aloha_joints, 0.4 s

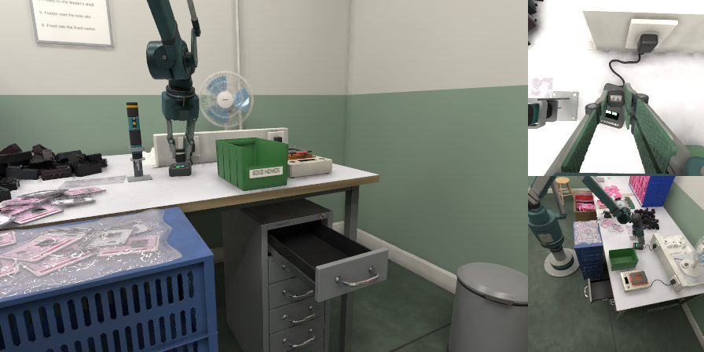R joints -63 46 128 11 69 151, 465 975 316, 0 40 -92, 100 0 1, 32. Torso joints 87. Camera 246 -167 467, 42 88 -22, 90 -44 -2
[-1.101, 0.803, 2.237, 0.192, 1.202, 2.633, 0.19, 0.087]

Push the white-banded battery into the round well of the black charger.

[-1.100, 0.817, 2.255, 0.194, 1.201, 2.632, 0.14, 0.087]
